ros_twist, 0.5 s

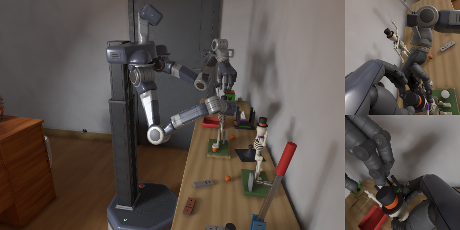R 495 -111 257, -26 87 -41, 96 28 -1, 32, tips 15 22 124, 24 70 125, 7 68 125, -10 43 55, -22 42 51. L 486 -109 353, -1 1 -100, -46 89 2, 42, tips 15 -18 124, 24 -75 126, 6 -76 125, -10 -40 66, -22 -39 59. Base. Camera 434 -1328 648, -16 92 -35, 98 18 1

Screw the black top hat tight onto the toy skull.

right_twist: {linear: {x: 0.005, y: -0.013, z: 0.014}, angular: {x: 0.00, y: -0.01, z: 0.09}}
right_gripper: {position: 0.057}
right_thumb: {thumb_x: 0.000, thumb_y: -0.022, thumb_z: 0.000}
right_index: {index_x: 0.000, index_y: 0.021, index_z: 0.000}
right_middle: {middle_x: -0.002, middle_y: 0.028, middle_z: 0.000}
right_ring: {ring_x: 0.000, ring_y: -0.006, ring_z: 0.015}
right_little: {little_x: 0.000, little_y: -0.005, little_z: 0.011}
left_twist: {linear: {x: -0.044, y: 0.022, z: 0.052}, angular: {x: 0.00, y: 0.00, z: 0.00}}
left_gripper: {position: 0.042}
left_thumb: {thumb_x: 0.000, thumb_y: 0.000, thumb_z: 0.000}
left_index: {index_x: 0.000, index_y: 0.000, index_z: 0.000}
left_middle: {middle_x: 0.000, middle_y: 0.000, middle_z: 0.000}
left_ring: {ring_x: 0.000, ring_y: 0.000, ring_z: 0.000}
left_little: {little_x: 0.000, little_y: 0.000, little_z: 0.000}
cmd_vel: {linear: {x: 0.000, y: 0.000}, angular: {z: 0.000}}
